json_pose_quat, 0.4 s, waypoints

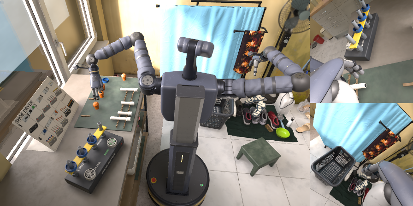R 411 -460 262, 0 0 -100, 100 0 0, 96, tips 15 -12 123, 21 106 124, 4 106 125, -13 107 122, -28 104 102. L 118 585 205, 5 8 -100, 92 38 8, 68, tips 15 -5 124, 24 -88 125, 6 -88 125, -10 -40 66, -21 -39 59. Base. Camera -861 76 1113, 71 9 -70, 11 -99 -1
{"right": {"position": [0.411, -0.460, 0.262], "rotation": [0.000, 0.707, 0.707, 0.000], "gripper": 0.096, "thumb": [0.015, -0.012, 0.123], "index": [0.021, 0.106, 0.124], "middle": [0.004, 0.106, 0.125], "ring": [-0.013, 0.107, 0.122], "little": [-0.028, 0.104, 0.102]}, "left": {"position": [0.118, 0.585, 0.205], "rotation": [0.001, -0.553, -0.832, -0.046], "gripper": 0.068, "thumb": [0.015, -0.005, 0.124], "index": [0.024, -0.088, 0.125], "middle": [0.006, -0.088, 0.125], "ring": [-0.010, -0.040, 0.066], "little": [-0.021, -0.039, 0.059]}, "base": [0.000, 0.000, 0.000]}

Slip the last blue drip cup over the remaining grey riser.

{"left": {"position": [0.258, 0.614, 0.176], "rotation": [-0.007, -0.718, -0.695, -0.040]}}
